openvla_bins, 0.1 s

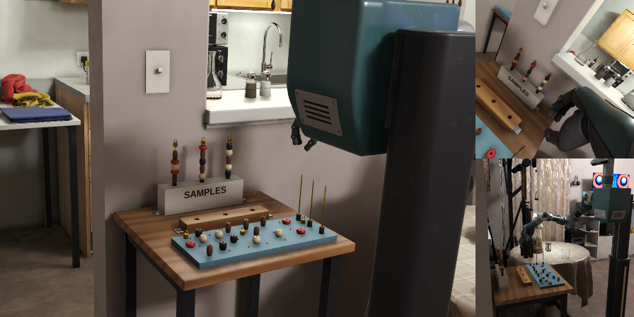R 172 -41 1507, -29 88 38, -67 -47 57, 19, tips 15 30 124, 24 64 126, 6 63 125, -10 40 66, -22 39 60. Base. Camera 574, 5 -96 -26

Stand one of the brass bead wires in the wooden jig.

135 134 126 120 131 127 48 128 128 128 128 128 128 128 128 128 128 128 128 128 128 128 128 128 128
